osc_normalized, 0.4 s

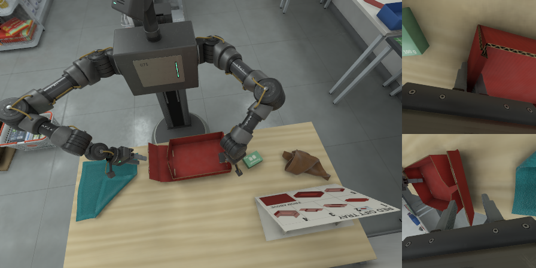R 474 -166 117, 0 62 -79, 0 -79 -62, 50. L 503 268 32, -26 0 -97, 0 -100 0, 9. Base. Camera 826 97 995, -45 5 -89, 16 99 -2

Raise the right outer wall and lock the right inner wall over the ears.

[-0.005, 0.008, -0.235, 0.227, 0.002, 0.002, 0.09, 0.000, 0.000, 0.000, 0.000, 0.000, 0.000, 0.93, 0.000, 0.000, 0.000]
